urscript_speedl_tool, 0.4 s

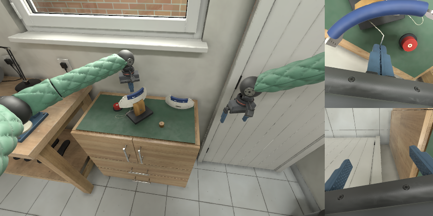R 370 558 476, 0 100 0, -100 0 -9, 110. L -193 538 707, -1 100 5, -97 0 -24, 0. Base. Camera 723, 0 70 71, 100 0 0

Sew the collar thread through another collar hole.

speedl(in_tool([0.000, 0.000, 0.000, 0.00, 0.00, 0.00]), a=5) # right
rq_move(0) # right
speedl(in_tool([-0.011, 0.000, -0.006, 0.19, -0.09, 1.70]), a=5) # left
rq_move(255) # left
set_base([0.000, 0.000, 0.000])
